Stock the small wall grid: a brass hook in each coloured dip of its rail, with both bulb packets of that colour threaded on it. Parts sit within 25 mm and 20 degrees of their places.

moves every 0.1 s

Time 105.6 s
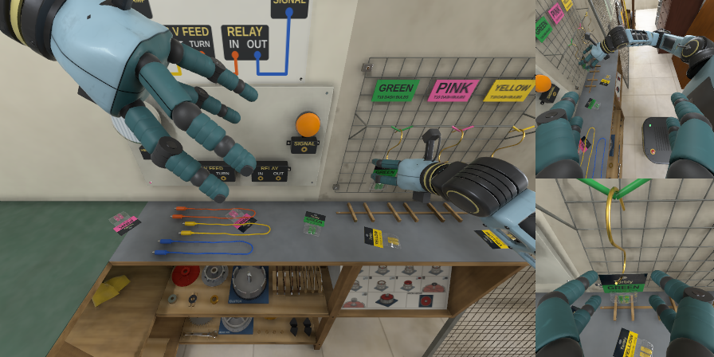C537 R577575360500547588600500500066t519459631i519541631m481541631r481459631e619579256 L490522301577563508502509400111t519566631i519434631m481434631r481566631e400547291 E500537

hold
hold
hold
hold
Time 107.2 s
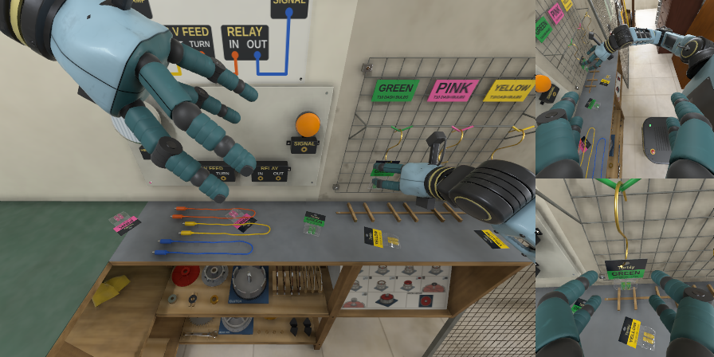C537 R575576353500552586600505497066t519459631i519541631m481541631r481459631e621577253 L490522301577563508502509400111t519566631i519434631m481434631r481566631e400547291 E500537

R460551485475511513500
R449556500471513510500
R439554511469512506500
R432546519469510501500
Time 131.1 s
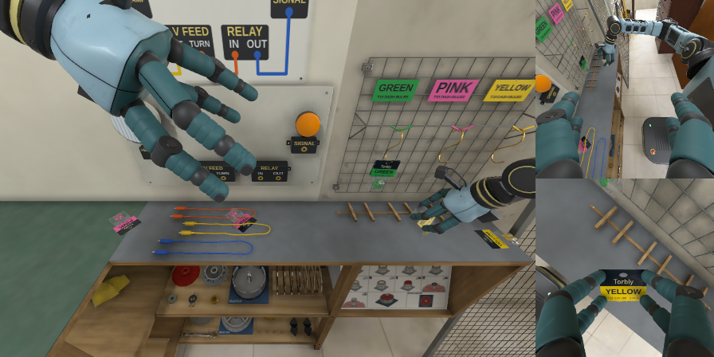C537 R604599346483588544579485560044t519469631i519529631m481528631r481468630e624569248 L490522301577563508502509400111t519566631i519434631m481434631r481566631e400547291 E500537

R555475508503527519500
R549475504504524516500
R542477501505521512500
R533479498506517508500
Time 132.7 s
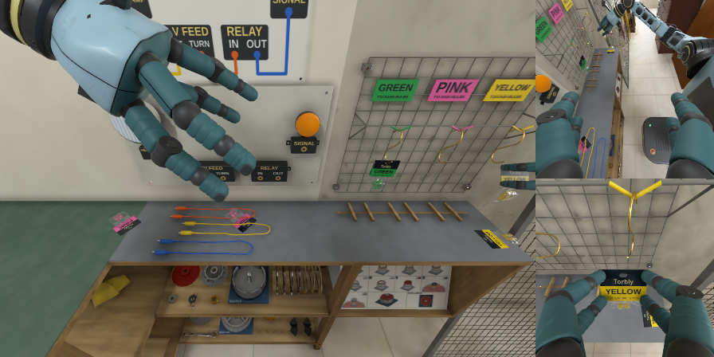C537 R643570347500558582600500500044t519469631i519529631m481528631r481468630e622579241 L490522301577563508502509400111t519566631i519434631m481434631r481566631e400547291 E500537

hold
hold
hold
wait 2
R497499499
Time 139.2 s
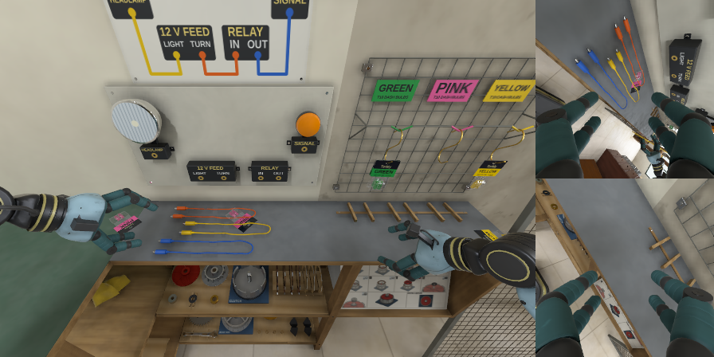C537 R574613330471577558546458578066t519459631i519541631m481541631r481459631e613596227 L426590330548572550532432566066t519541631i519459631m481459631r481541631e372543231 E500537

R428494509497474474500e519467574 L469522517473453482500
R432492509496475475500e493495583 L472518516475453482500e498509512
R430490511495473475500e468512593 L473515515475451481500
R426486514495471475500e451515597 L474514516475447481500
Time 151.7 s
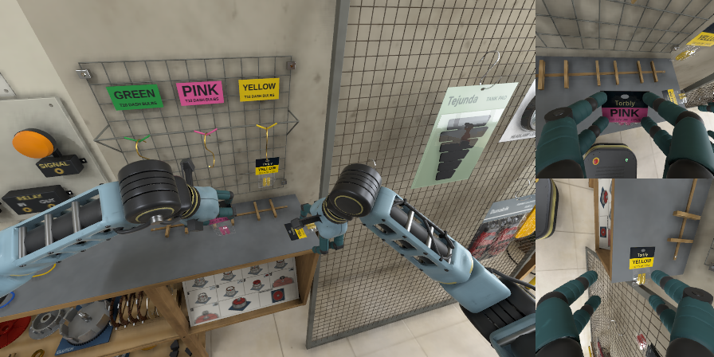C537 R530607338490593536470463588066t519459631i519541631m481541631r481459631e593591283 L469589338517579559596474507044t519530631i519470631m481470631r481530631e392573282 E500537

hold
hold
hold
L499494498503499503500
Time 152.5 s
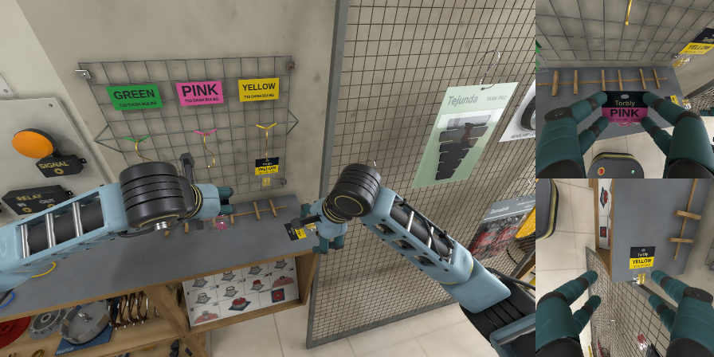C537 R530607338490593536470463588066t519459631i519541631m481541631r481459631e593591283 L468583337506573568598484509044t519530631i519470631m481470631r481530631e395570285 E500537

L494457506520492519500e515462519
L494464511516494515500e508462512
L494474513510496509500e503467505
L496485510
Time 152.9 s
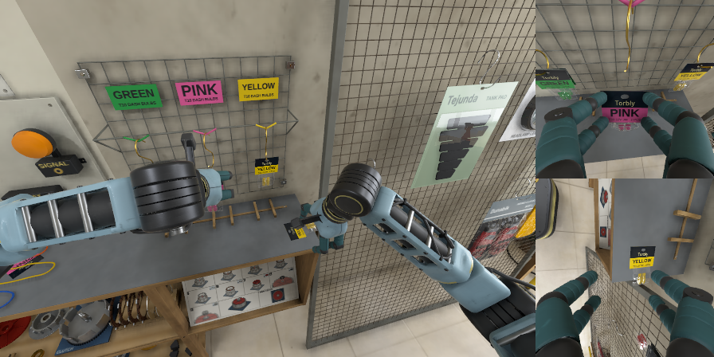C537 R529607338490593536470463588066t519459631i519541631m481541631r481459631e593591283 L466572340490560579599498514044t518530631i519470631m481470631r481530631e398559290 E500537

L497493505502499502500
hold
hold
hold
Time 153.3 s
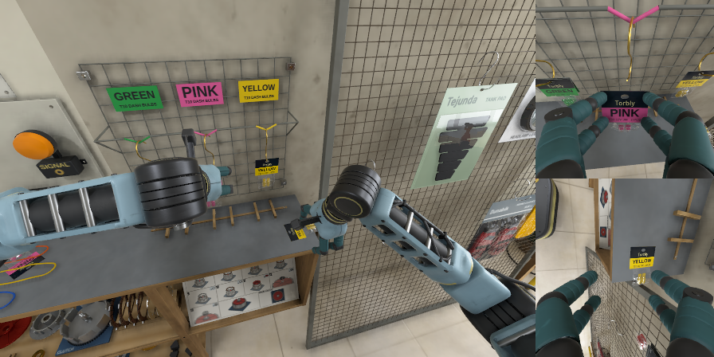C537 R530608338490593536470463588066t519459631i519541631m481541631r481459631e593592283 L465570342487557581599500515044t518530631i519470631m481470631r481530631e398557290 E500537

hold
L500498501
L500497504499500499500
L499495508
L499494512498500499500
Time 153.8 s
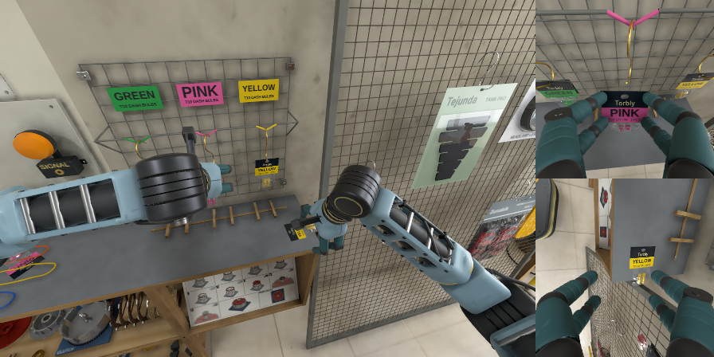C537 R530608338490593536470463588066t519459631i519541631m481541631r481459631e593592283 L465570344488558580599500515044t518530631i519470631m481470631r481530631e398556290 E500537

L499497515
L499501517
L500506516501501500500
L502510515504501501500
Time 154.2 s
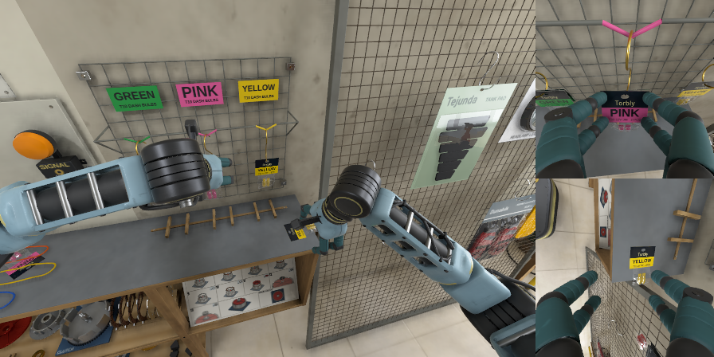C537 R530608338490593536470463588066t519459631i519541631m481541631r481459631e593592283 L464570349488559580599500515044t518530631i519470631m481470631r481530631e399556290 E500537

L505512512506500501500
L507512511508500501500
L506511509508500501500
L504509507508500501500
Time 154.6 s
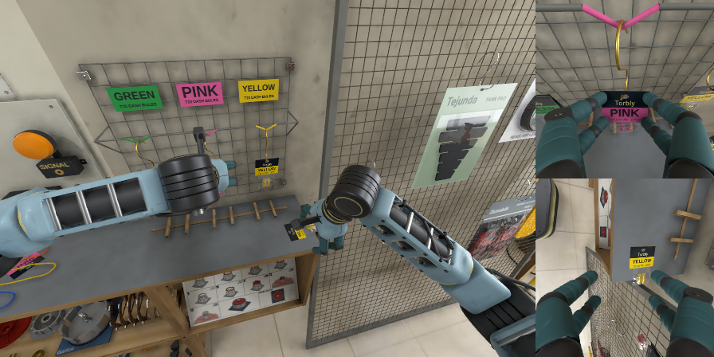C537 R530608338490593536470463588066t519459631i519541631m481541631r481459631e593592283 L466574353487553584599500515044t518530631i519470631m481470631r481530631e400559291 E500537

L501507505507500501500
L499505503506500501500
hold
hold
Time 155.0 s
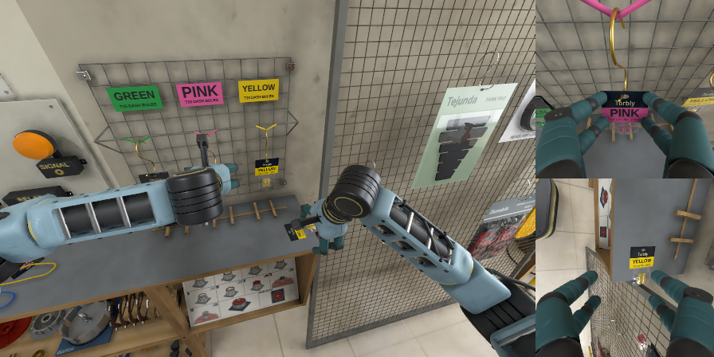C537 R530608338490593536470463588066t519459631i519541631m481541631r481459631e593592283 L466575355487547587599500515044t518530631i519470631m481470631r481530631e400560291 E500537

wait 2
Lr500487497
Lt500496500i500508499m500507499r500492499
Lt500504500i500497500m500497500r500503500
Lt500510500i500490500m500490500r500510500
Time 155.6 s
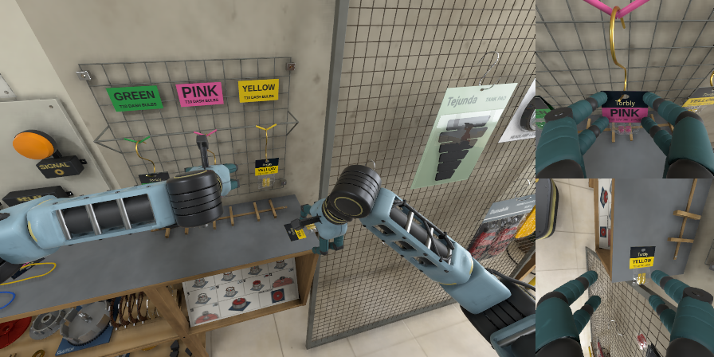C537 R530608338490593536470463588066t519459631i519541631m481541631r481459631e593592283 L466576355487547587599500515045t518531631i519470631m481470631r481531631e400560291 E500537

Lt500511500i500488500m500488500r500511500
hold
Lt500503500i500495500m500495500
hold
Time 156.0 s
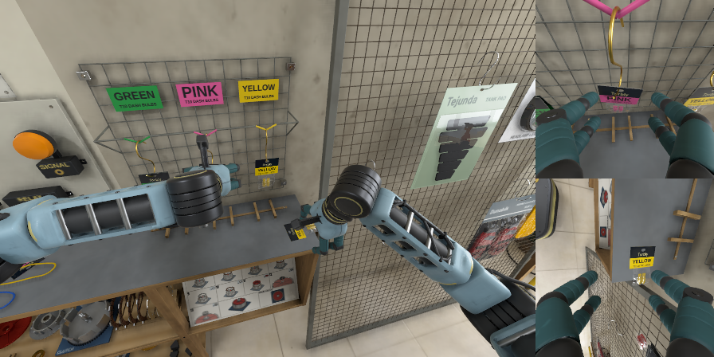C537 R530608338490593536470463588066t519459631i519541631m481541631r481459631e593592283 L466576355487547587599500515065t518541631i519459631m481459631r481541631e400560291 E500537

hold
hold
hold
hold
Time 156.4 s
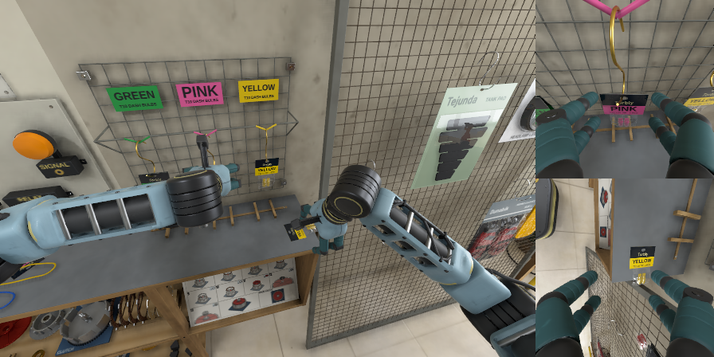C537 R530608338490593536470463588066t519459631i519541631m481541631r481459631e593592283 L466576355487547587599500515066t518541631i519459631m481459631r481541631e400560291 E500537

hold
hold
hold
hold
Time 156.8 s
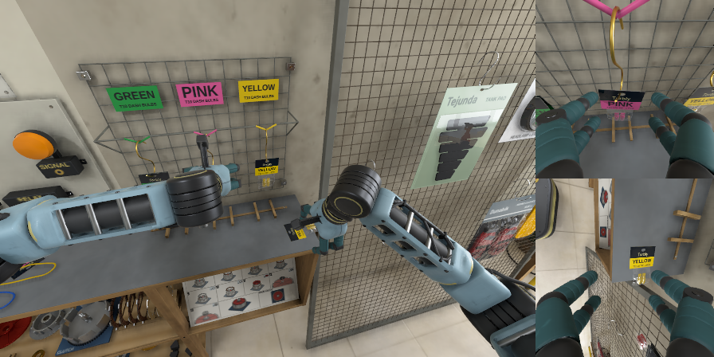C537 R530608338490593536470463588066t519459631i519541631m481541631r481459631e593592283 L466576355487547587599500515066t518541631i519459631m481459631r481541631e400560291 E500537

hold
hold
hold
hold
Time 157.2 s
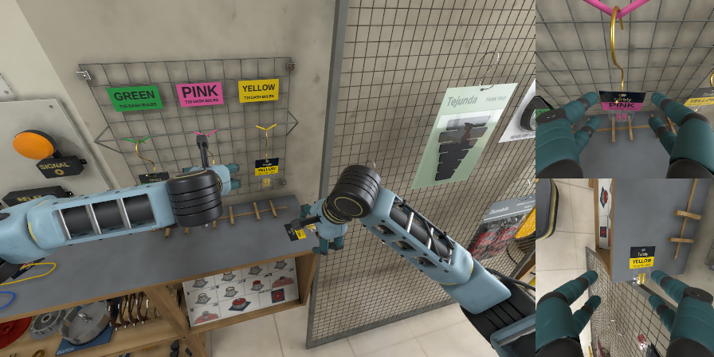C537 R530608338490593536470463588066t519459631i519541631m481541631r481459631e593592283 L466576355487547587599500515066t518541631i519459631m481459631r481541631e400560291 E500537

hold
hold
hold
hold
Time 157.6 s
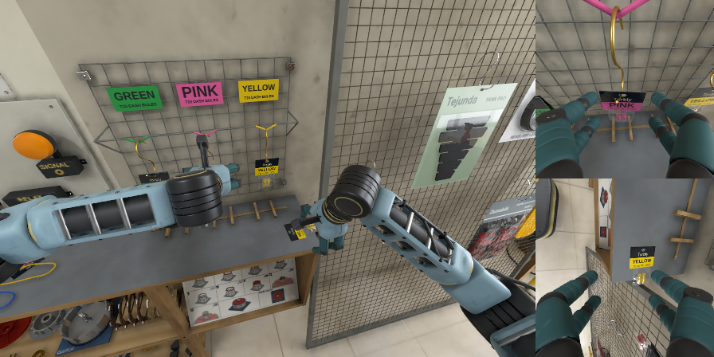C537 R530608338490593536470463588066t519459631i519541631m481541631r481459631e593592283 L466576355487547587599500515066t518541631i519459631m481459631r481541631e400560291 E500537

hold
L499496490500500499500
L497493480498499497500
L486492467494495493500
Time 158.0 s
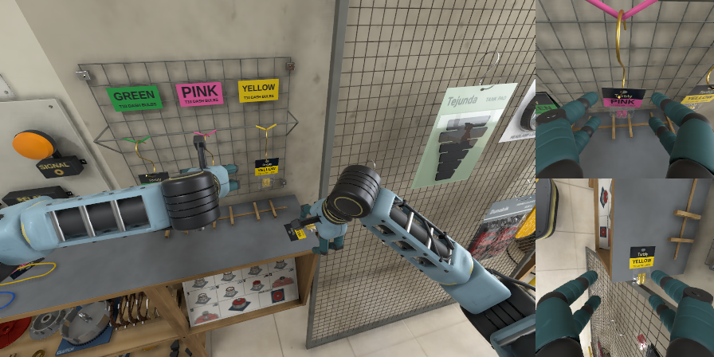C537 R529608338490593536470463588066t519459631i519541631m481541631r481459631e593592283 L466575353487548587599499515066t518541631i519459631m481459631r481541631e399560290 E500537

L472495457488490488500
L454503453482483483500
L440511453478477479500
L430518458477470475500
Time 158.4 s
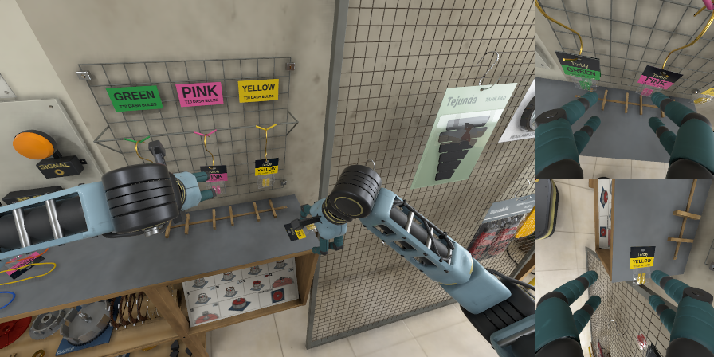C537 R530608338490593536470463588066t519459631i519541631m481541631r481459631e593592283 L451576338484566574593484534066t518541631i519459631m481459631r481541631e390560283 E500537

L425521463479463472500
L423522469484455469500
L423522475489449468500
L425521481495444468500
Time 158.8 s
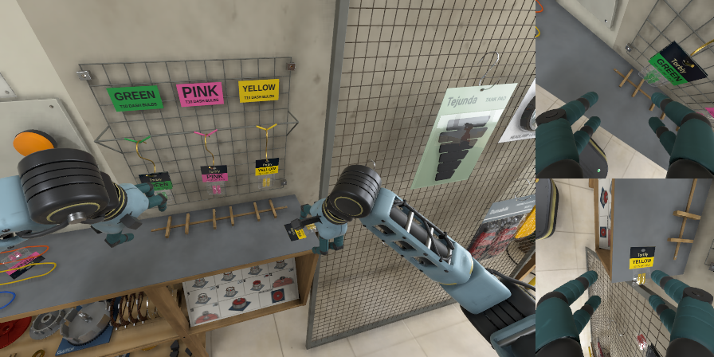C537 R530608338490593536470463588066t519459631i519541631m481541631r481459631e593592283 L427584328480583552557466575066t518541631i519459631m481459631r481541631e377560263 E500537

L427520485500440470500
L431518488504438472500
L433518490506437473500
L436517493509437474500e495488459
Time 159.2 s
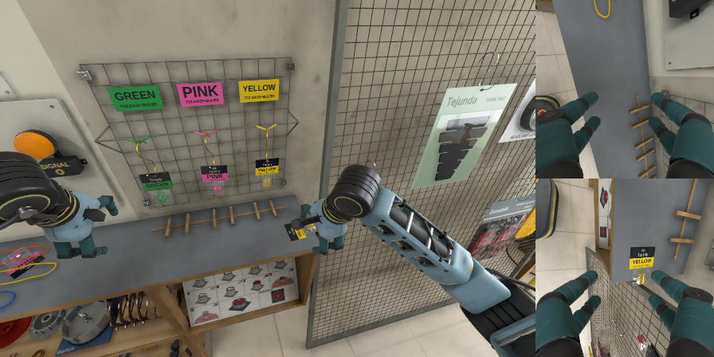C537 R530608338490593536470463588066t519459631i519541631m481541631r481459631e593592283 L405591324477589540485456589066t518541631i519459631m481459631r481541631e372556244 E500537

L437516494511437475500e497491465
L439515496512437477500e500493471
L440514497513437477500e500494477
L441515497514436478500
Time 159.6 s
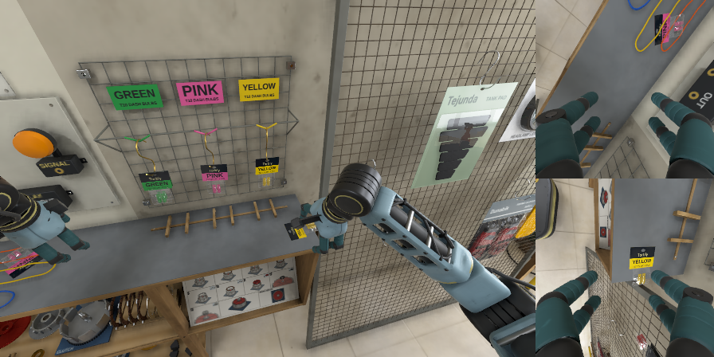C537 R530607338490593536470463588066t519459631i519541631m481541631r481459631e593591283 L387595323475590535428459556066t518541631i519459631m481459631r481541631e371552234 E500537

L441515498515436479500
L441517498516436480500
L441518499516436480500
L441518499517436481500
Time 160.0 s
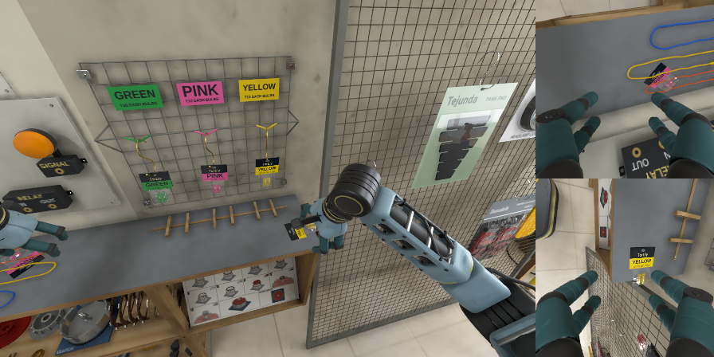C537 R530607338490593536470463588066t519459631i519541631m481541631r481459631e593591283 L366601323473591531405480478066t518541631i519459631m481459631r481541631e372551230 E500537

L441520500517436481500
L443522501516440483500
L448523502515446485500
L459523503511459489500
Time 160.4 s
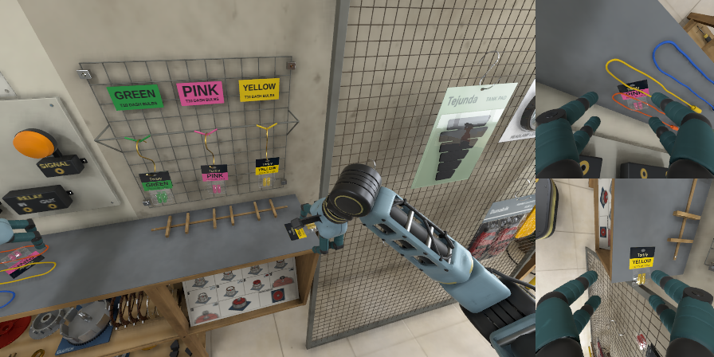C537 R530607338490593536470463588066t519459631i519541631m481541631r481459631e593591283 L347608324471592528437504422066t518541631i519459631m481459631r481541631e372552232 E500537

L471521503508471493500
L484514502
hold
L499502500501498500500
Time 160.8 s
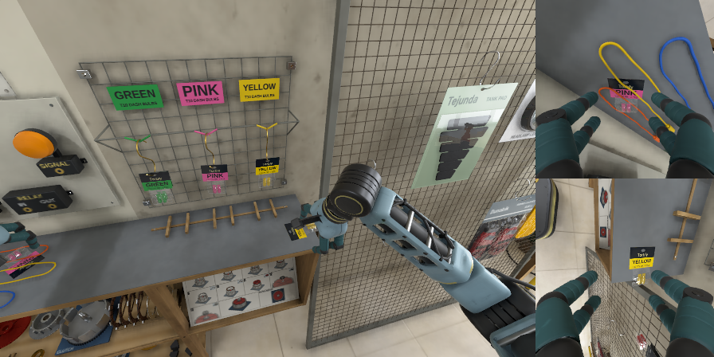C537 R530607338490593536470463588066t519459631i519541631m481541631r481459631e593591283 L341613324470592527453511412066t518541631i519459631m481459631r481541631e372553234 E500537

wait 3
L501499499
hold
L502498499
hold
hold
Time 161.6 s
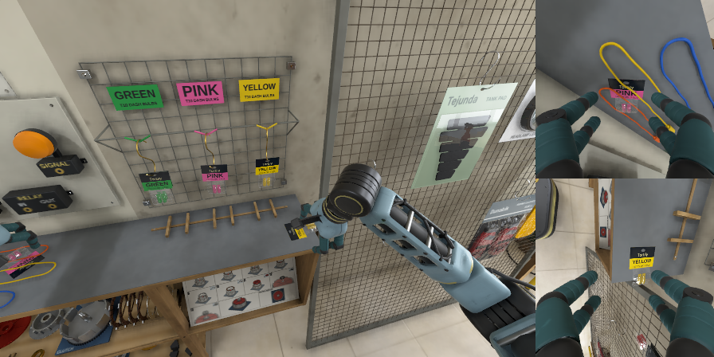C537 R530607338490593536470463588066t519459631i519541631m481541631r481459631e593591283 L342613325470591528453511412066t518541631i519459631m481459631r481541631e372553234 E500537

hold
L499501500497499498500
L497505502494499494500
L495510505490499489500
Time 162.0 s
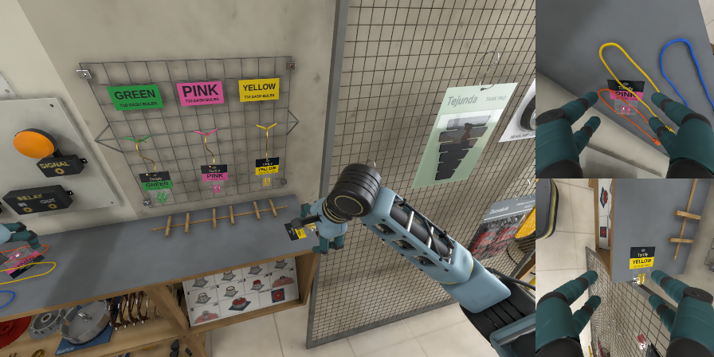C537 R530607338490593536470463588066t519459631i519541631m481541631r481459631e593591283 L341614325473593524454510412066t518541631i519459631m481459631r481541631e371554236 E500537

L493514507487499486500
L492518508485500484500
L493520507485500484500
L495520505487500486500
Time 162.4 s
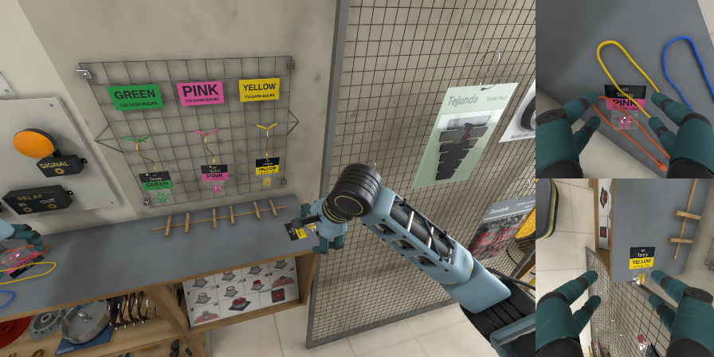C537 R530607338490593536470463588066t519459631i519541631m481541631r481459631e593591283 L338620327491599508456504410066t518541631i519459631m481459631r481541631e373560250 E500537

L497519503490499489500
L499516501493499493500
L500512500496500496500
L501508500
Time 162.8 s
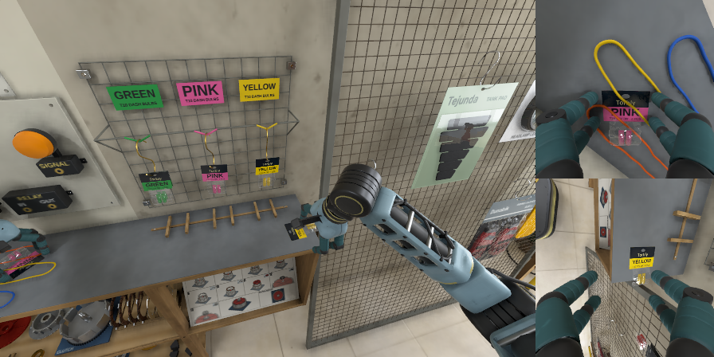C537 R530607338490593536470463588066t519459631i519541631m481541631r481459631e593591283 L338625328500600501456500410066t518541631i519459631m481459631r481541631e377564261 E500537

L501504499499500500500
L501501499
Lt500494500i500506500m500506500r500494500
Lt500488500i500512500m500512500r500488500
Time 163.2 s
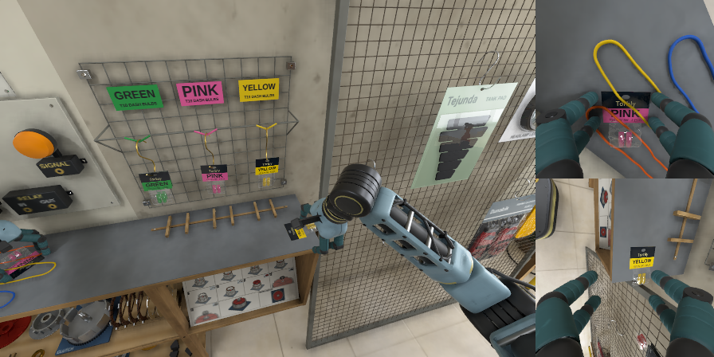C537 R530607338490593536470463588066t519459631i519541631m481541631r481459631e593591283 L338626328500600500456500410063t518539631i519460631m481460631r481539631e377565263 E500537

Lt500488500m500512500r500488500
Lt500493500i500508500m500507500r500493500
Lt500496499i500506499m500506499r500494499
Lt500493499i500512498m500511498r500489498
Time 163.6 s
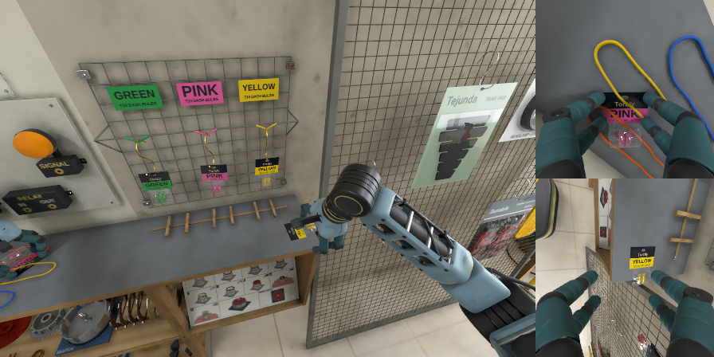C537 R530607338490593536470463588066t519459631i519541631m481541631r481459631e593591283 L338626328500600500456500410045t518530630i519468631m481469631r481530631e377565263 E500537

Lt500491498i500515497m500515497r500486497
Lt500491499
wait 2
Lt500493499i500512498m500512498r500488498
Lt500499500i500505500m500505500r500496500
Lt500505500i500497500m500497500r500504500
Lt500508500i500494500m500494500r500507500
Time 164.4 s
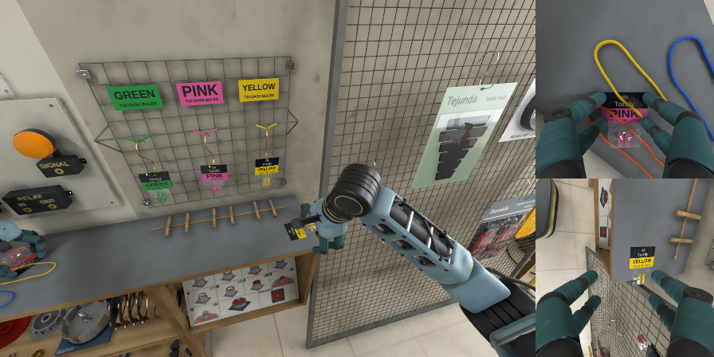C537 R530607338490593536470463588066t519459631i519541631m481541631r481459631e593591283 L338626328500600500456500410044t518530631i519469631m481469631r481530631e377565263 E500537

Lt500509500i500493500m500492500r500508500
Lt500507500i500492500m500492500r500508500
Lt500505501i500494501m500493501r500507501
Li500495501
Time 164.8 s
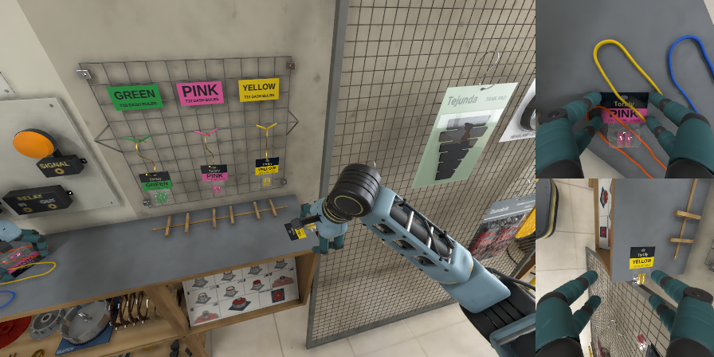C537 R530607338490593536470463588066t519459631i519541631m481541631r481459631e593591283 L338626328500600500456500410060t518539631i519462631m481462631r481538631e377565263 E500537

L500499499501500503500i500496501
L500495500504499509500t500501500i500499500m500499500r500501500
L500493500507499515500t500495499i500508499m500508499r500492499
L502493499509499518500t500491499i500514499m500514499r500486499
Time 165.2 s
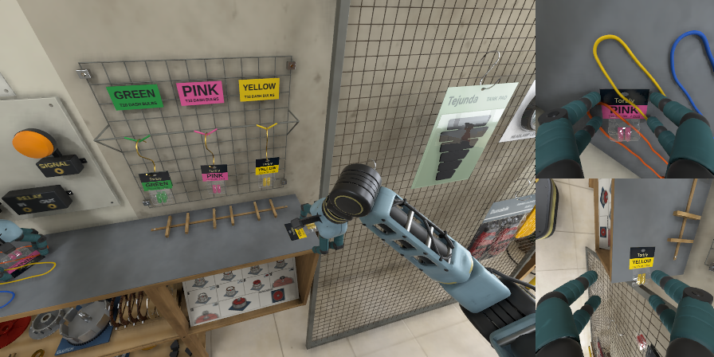C537 R530607338490593536470463588066t519459631i519541631m481541631r481459631e593591283 L337625328489599504457499410057t518537631i519464631m481464631r481537631e376564258 E500537

L504494498510500519500t500490499i500515498m500516498r500484498
L506496498510500519500t500502500i500496500m500497500r500503500
L505498498508501516500
L504500498
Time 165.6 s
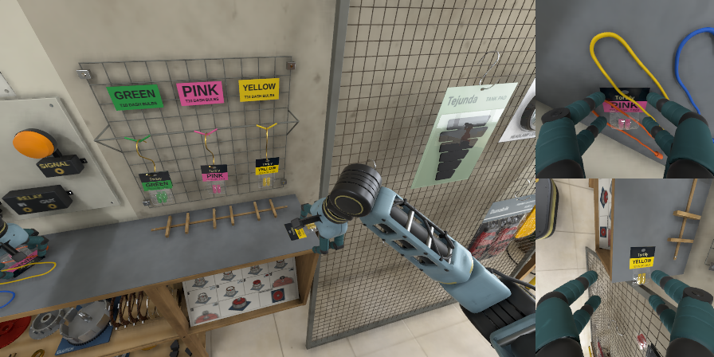C537 R530607338490593536470463588066t519459631i519541631m481541631r481459631e593591283 L338624328470594514457499410054t518536631i519466631m481466631r481534631e373560248 E500537

L502501499503500505500
hold
hold
L501500499500500500500
Lt500495500i500505500m500505500r500495500
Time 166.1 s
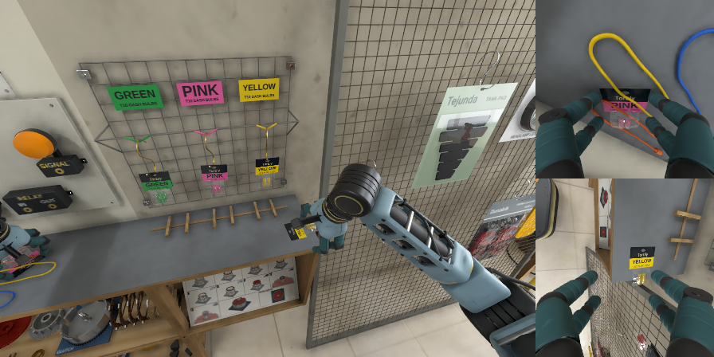C537 R530607338490593536470463588066t519459631i519541631m481541631r481459631e593591283 L338624328467593515457500410057t518537631i519464631m481463631r481537631e372560246 E500537

hold
Lt500495500m500505500r500495500
Lt500495500i500505500m500505500r500495500
Lt500495500i500505500m500504500r500495500
hold
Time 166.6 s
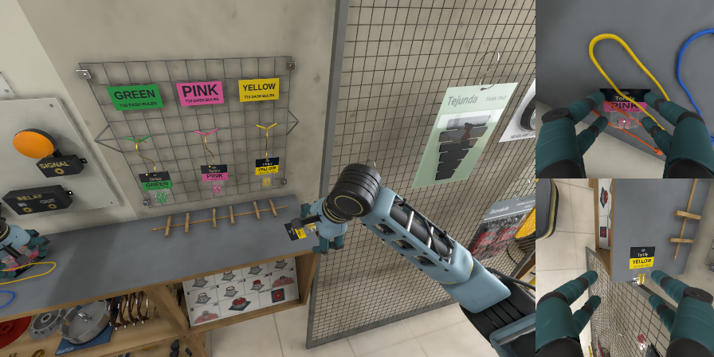C537 R530607338490593536470463588066t519459631i519541631m481541631r481459631e593591283 L338624328468593515457500410047t518531631i519468631m481470631r481530631e372560246 E500537

Lt500499500i500503500m500503500
Lt500495499i500508499m500508498r500492498
Lt500492499i500513498m500513497r500487497
Lt500491498i500515497m500513497r500487497
